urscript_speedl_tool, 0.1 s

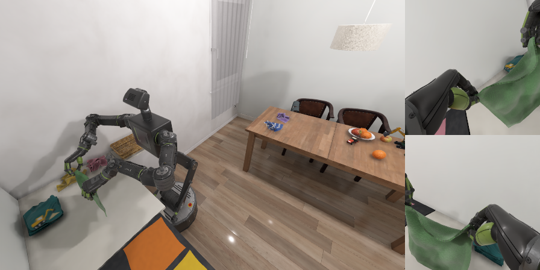R -792 694 617, 7 85 -52, -53 -41 -74, 0, tips 17 44 122, 20 59 125, 4 55 124, -12 52 121, -28 54 109. L -623 709 481, -37 92 -13, 72 38 58, 0, tips 16 -37 125, 20 -52 126, 4 -50 126, -12 -47 122, -28 -49 109. Base. Camera 1774, -2 58 81, 100 4 0

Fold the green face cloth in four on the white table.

speedl(in_tool([-0.023, -0.015, 0.007, 0.05, 0.06, -0.02]), a=5) # right
rq_move(255) # right
set_thumb([0.000, 0.000, 0.000]) # right
set_index([0.000, 0.000, 0.000]) # right
set_middle([0.000, 0.000, 0.000]) # right
set_ring([0.000, 0.000, 0.000]) # right
set_little([0.000, 0.000, 0.000]) # right
speedl(in_tool([0.020, -0.002, -0.007, 0.12, -0.31, 0.01]), a=5) # left
rq_move(255) # left
set_thumb([0.000, 0.000, 0.000]) # left
set_index([0.000, 0.000, 0.000]) # left
set_middle([0.000, 0.000, 0.000]) # left
set_ring([0.000, 0.000, 0.000]) # left
set_little([0.000, 0.000, 0.000]) # left
set_base([0.000, 0.000, 0.00])
